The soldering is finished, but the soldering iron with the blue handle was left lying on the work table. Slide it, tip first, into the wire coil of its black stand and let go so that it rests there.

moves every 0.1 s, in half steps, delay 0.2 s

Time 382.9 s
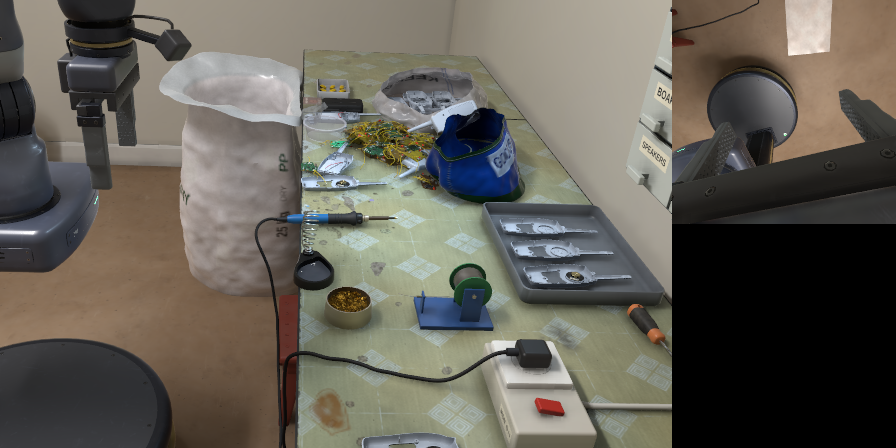C529 R443586432500600499503499400110e387509493

hold
R510506518
R524516546
R537526569499500496500
R543530582500500490500
R547532587502500489500
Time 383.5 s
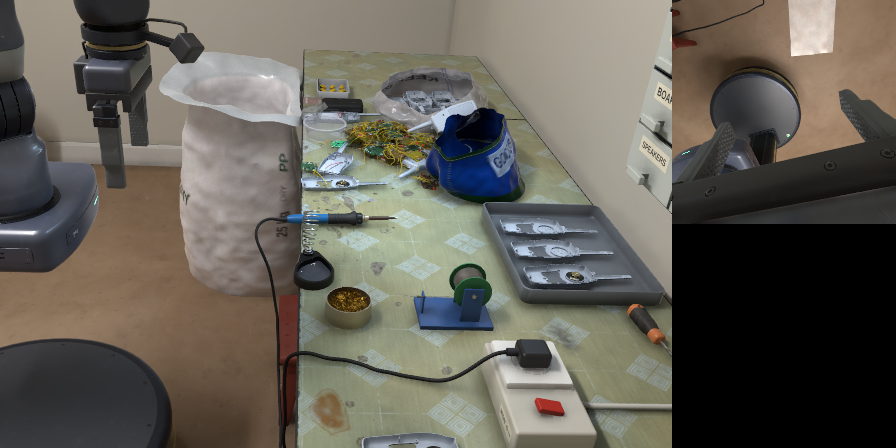C529 R447589439500600499503499400110e387509494

R549534587502500489492
R549534587501500487500
R549536587500500486486
R548536586502500484500
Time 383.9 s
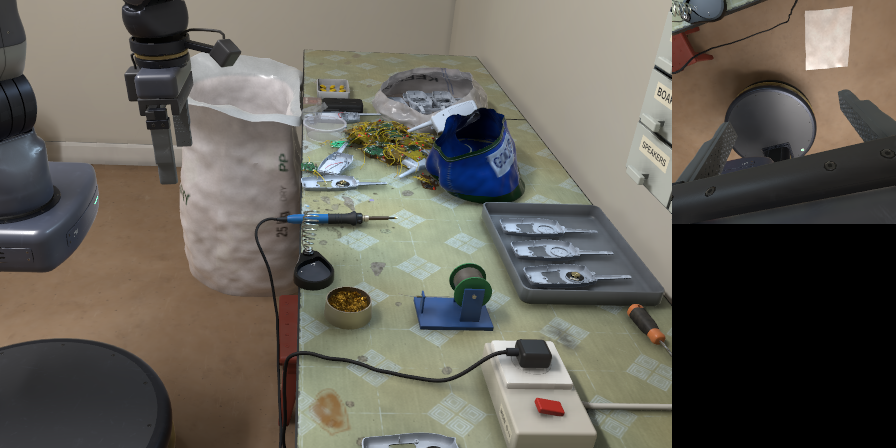C529 R457596457508600500503499400104e386508500

R547536584503500486492
R548538586501500487500
R550538585501500487491
R548540581503500486500
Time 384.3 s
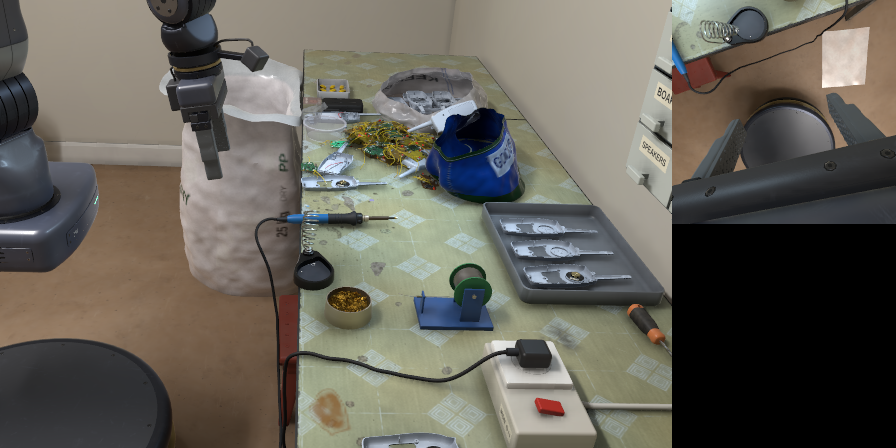C529 R470605478519598500503499400087e388508503

R548542581503500486492
R546542582501500487500
R548544581500500486493
R548548581502500484500
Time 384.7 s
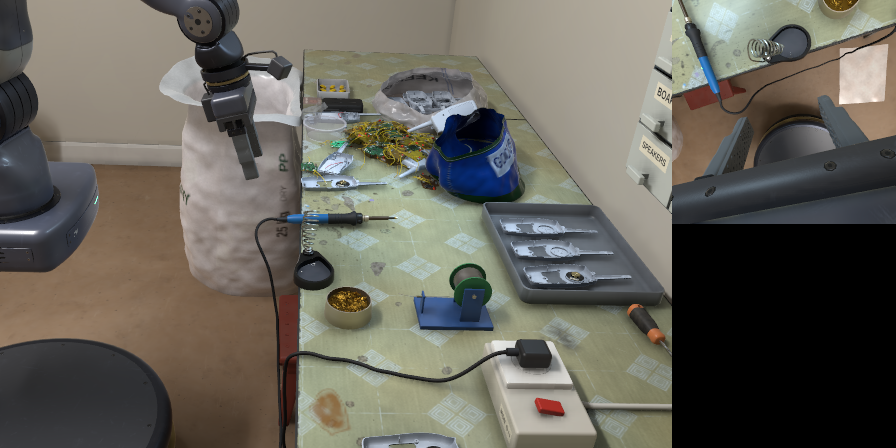C529 R480614496528596500503499400070e395509506

R545548578503500486500
R544552576501500487500
R543554575501500487500
R541558571502500492500
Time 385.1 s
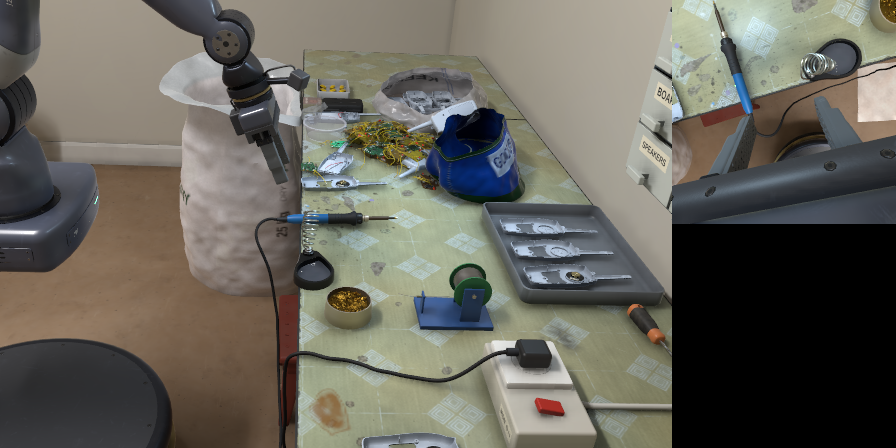C529 R490625513538593501503500400063e406513511

R537560565501500494497
R531558554
R520546537
R512528521
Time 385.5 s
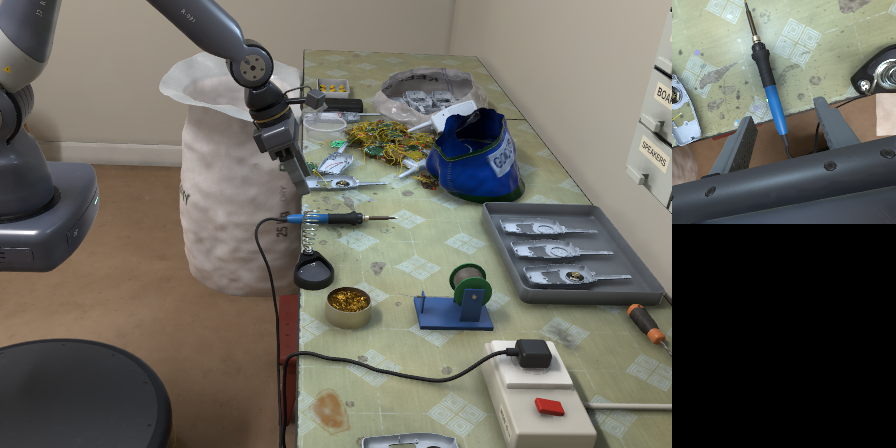C529 R499638528542591501502500400060e420520518

R503512508
hold
hold
hold
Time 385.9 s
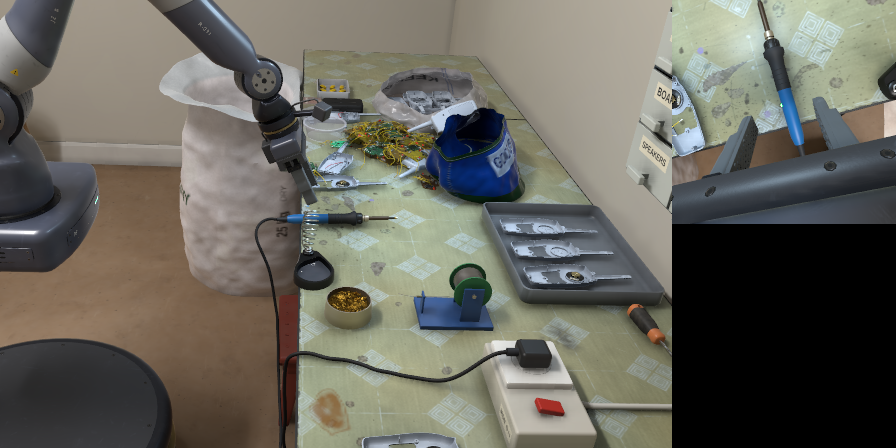C529 R500642531542591501502500400060e424523520

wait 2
R498496497
hold
R499498498
hold
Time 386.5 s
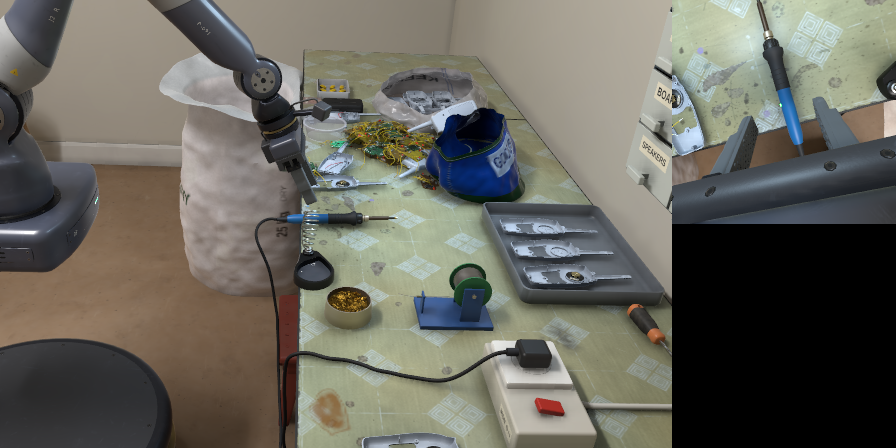C529 R500642530542591501502500400060e423523519

hold
R506518498500500500497
R513538498502500499489
R516544499
R512540499499500498494
R506534498
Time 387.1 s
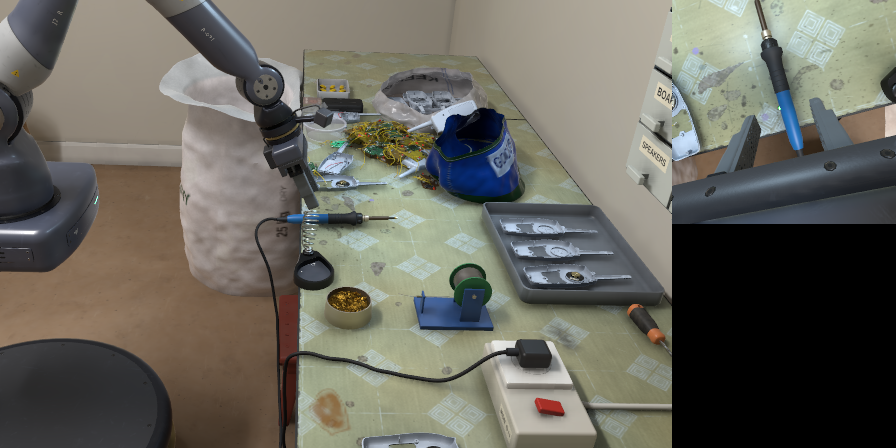C529 R502647530542591502502501400049e429527520

R503528498
R502520499
R502514499
R500506500
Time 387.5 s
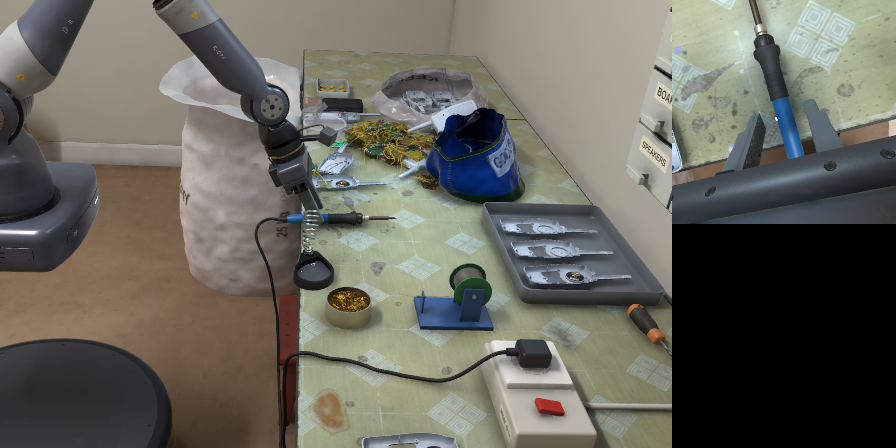C529 R504654530543590501503500400044e433530521

hold
hold
R499498498500500500460
R499500498500500500460
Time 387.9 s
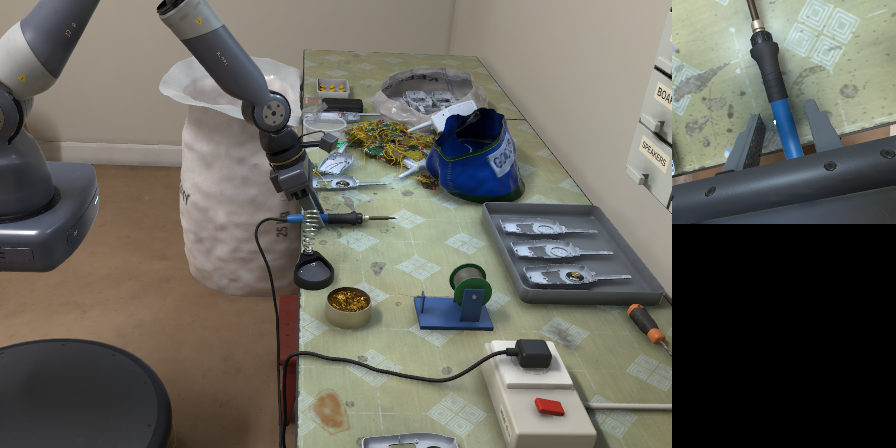C529 R504656530543590501503500400044e434532521

R499500498500500500463
hold
hold
hold
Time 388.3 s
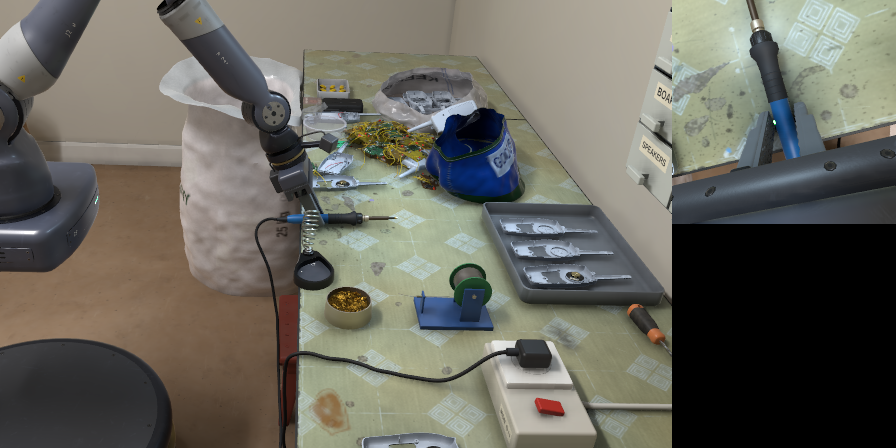C529 R504656530543590501503500400020e434532521

hold
hold
R497474499503502501500
R497450499505506504500
R497438499511512509500
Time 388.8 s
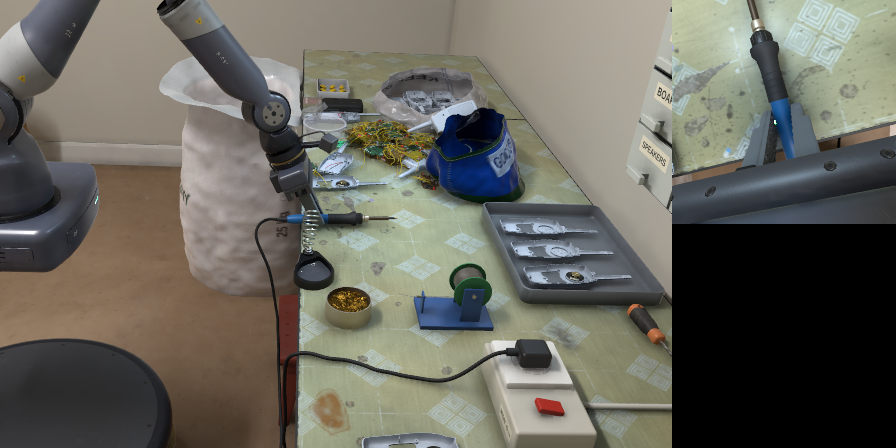C529 R504654530543590501502500400018e433531521

R497438499516520513500
R497442499518524517500
R499444498518524517500
R498446497520524515500
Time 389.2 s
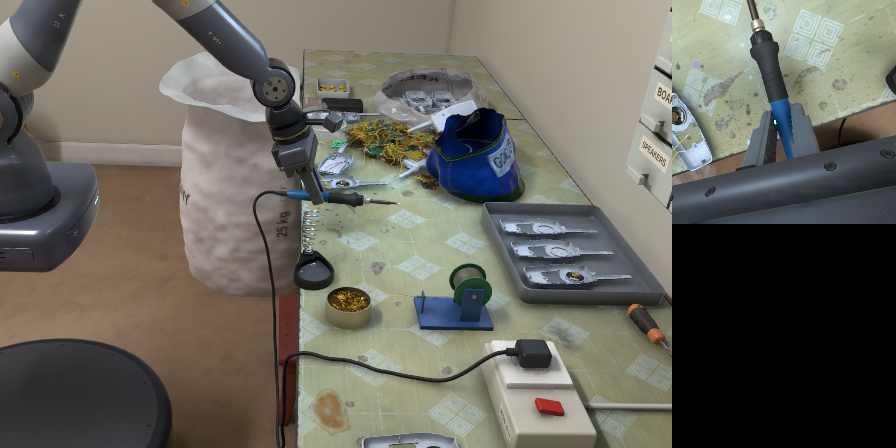C529 R504643530536593505491509401018e428526519

R498444497520526515500
R498444497520526518500
R501444497520524518500
R501444497520524515500
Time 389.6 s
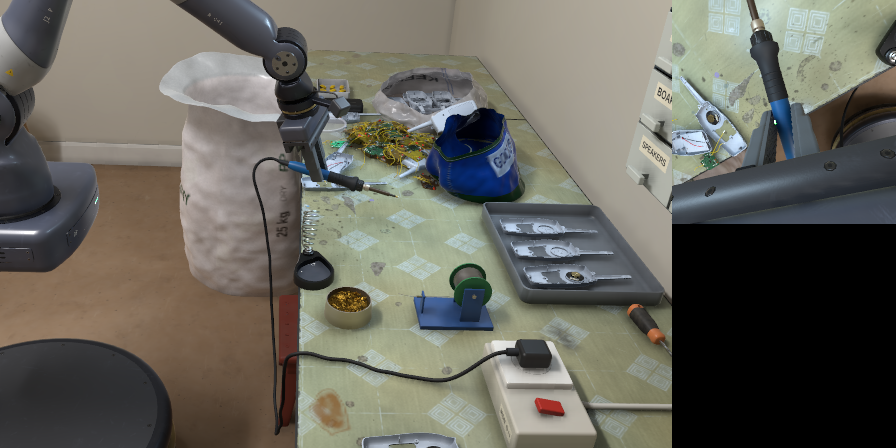C529 R503629530525596514468522408018e422522515

R501444494520524515500
R501446494518524517500
R503446493520524518500
R503446493518524517500
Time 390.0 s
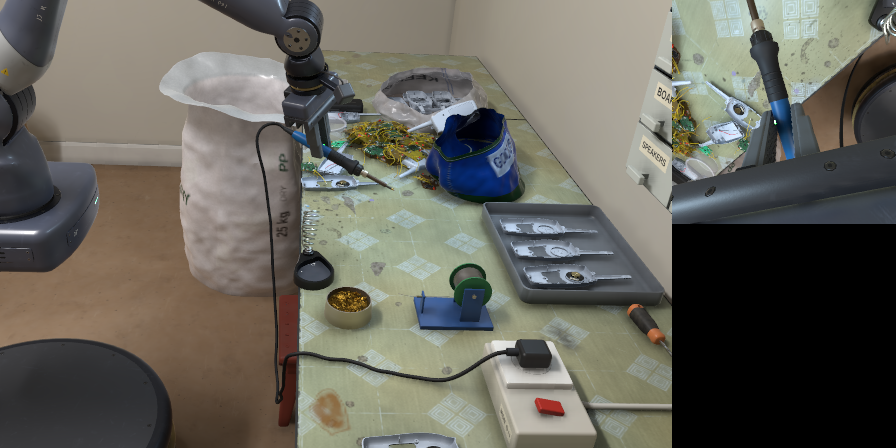C529 R503618529516596525449530419018e420520511

R505446489517522515500
R507452486512516511500
R509460482509510506500
R505476487
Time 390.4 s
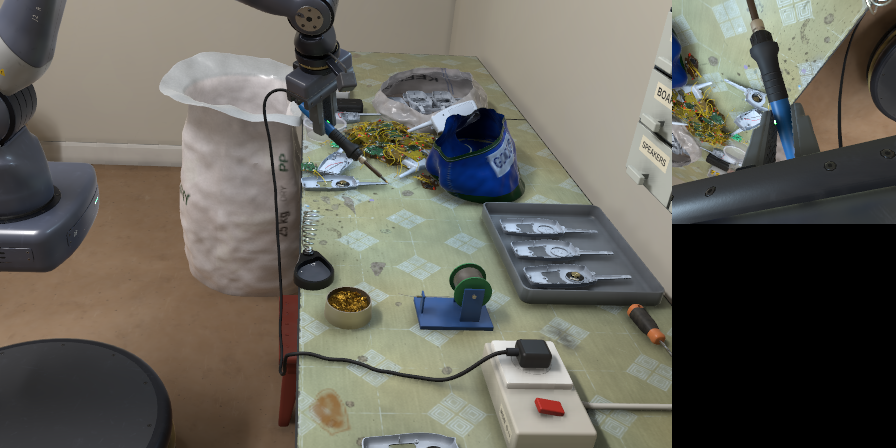C529 R504608527511594533435532432018e420520509

R500492493501502502500
R499498498
hold
hold
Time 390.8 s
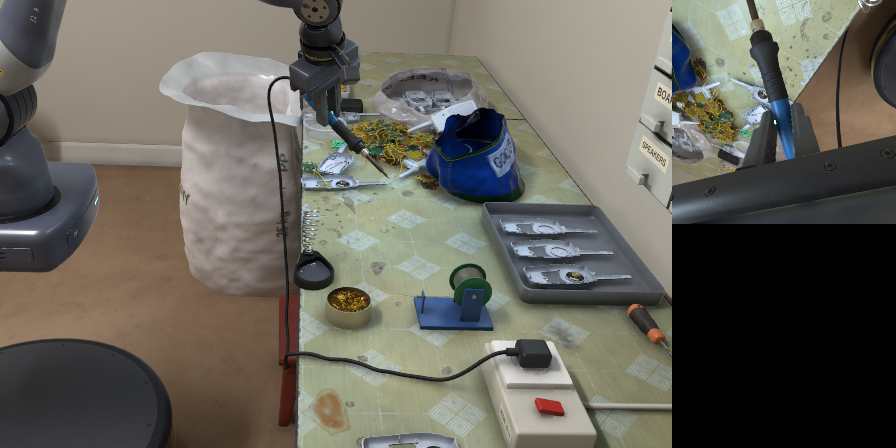C529 R506604525510593536431532435018e420520507

hold
hold
R489496505502508503500
R480490509506518508500
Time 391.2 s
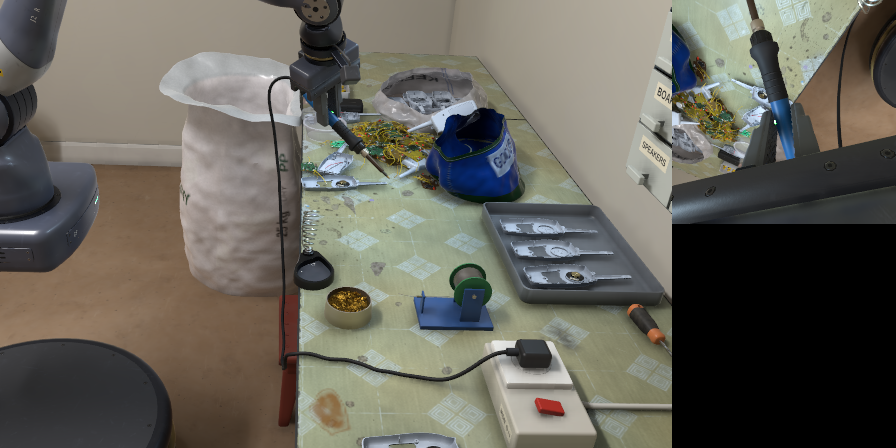C529 R506604525510593536431532435018e421520507

R480486513507524514500
R486484515510528518500
R490486514510530518500
R492484510510530518500
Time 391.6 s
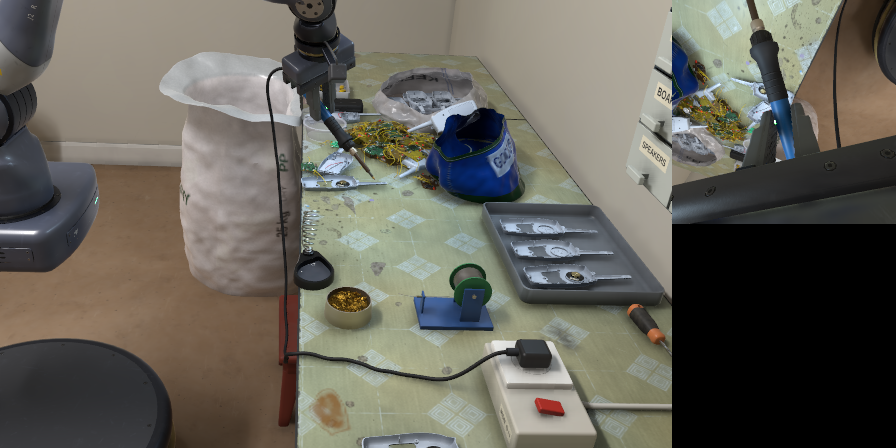C529 R502602528507592539419528449018e419519508

R494486506510530518500
R495488503510532518500
R496490501510530518500
R496492498510528518500
